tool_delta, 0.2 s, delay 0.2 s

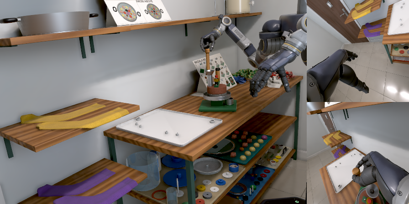R 304 189 1698, -12 71 -69, -99 0 16, 12, tips 15 29 124, 16 66 125, 7 45 63, -10 42 56, -22 41 51. L 370 259 926, 0 100 0, 100 0 2, 96, tips 15 12 123, 21 -106 124, 4 -106 125, -13 -107 122, -28 -104 102. Base. Camera 567, -3 27 96, 100 9 0

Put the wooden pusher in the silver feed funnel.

R459490461511501489488t502511497i501491497m500500500r500501500l500501500 L500500500 B500500500
